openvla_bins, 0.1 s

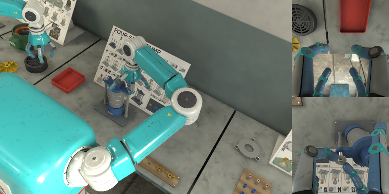R -68 -35 1118, -14 66 74, -21 -75 63, 17, tips 0 -15 111, 82 0 119, 0 15 110, -81 0 120. L -452 -183 1183, -12 66 74, 97 -7 23, 59, tips 0 36 123, 37 0 124, 0 -37 123, -36 0 123. Base. Camera 1004, 13 -67 -74

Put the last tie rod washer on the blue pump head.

128 130 129 128 128 128 5 128 128 128 128 128 128 128 128 128 128 128 128 128 128 128 128 128 128 120 128 128 128 128 128 128 128 128 128 128 128 128 128 128 128
